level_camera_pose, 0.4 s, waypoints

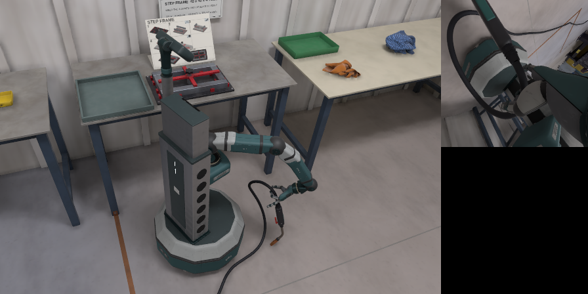R 377 1595 1360, -73 24 64, -47 50 -73, 53, tips 20 26 125, 27 144 97, 5 44 112. Base. Camera 2044, 3 68 73, 100 -5 0
R594899590427524564453550427053t500500500i500500500m500500500 B500500500

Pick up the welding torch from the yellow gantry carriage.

R591898590426523564451548427052i500501499m500496498
